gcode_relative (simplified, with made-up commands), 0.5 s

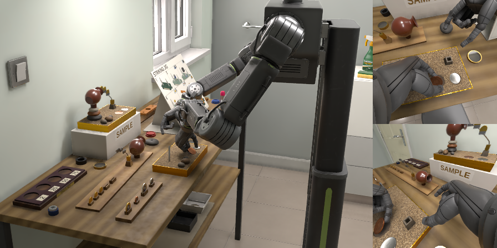R 475 -129 69, -18 64 -74, 96 27 0, 40, tips 13 3 104, 13 75 105, 5 36 63, -8 34 56, -17 33 50. L 378 -41 48, -39 -48 -79, -88 -5 47, 12, tips 13 -22 104, 12 -57 105, 6 -37 58, -8 -34 52, -18 -33 47. Base. Camera 52 1550 721, 20 -92 -34, -98 -21 0

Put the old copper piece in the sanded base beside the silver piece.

T1 G91 G1 X0.0 Y0.0 Z0.0 A0.0 B0.0 C0.0 S40.4
T2 G91 G1 X9.0 Y1.0 Z11.8 A0.0 B0.0 C0.0 S10.6
T2 M100 (middle) 0.0 0.2 2.7
T2 M100 (ring) 0.1 -0.2 2.9
T2 M100 (little) 0.9 0.3 4.1
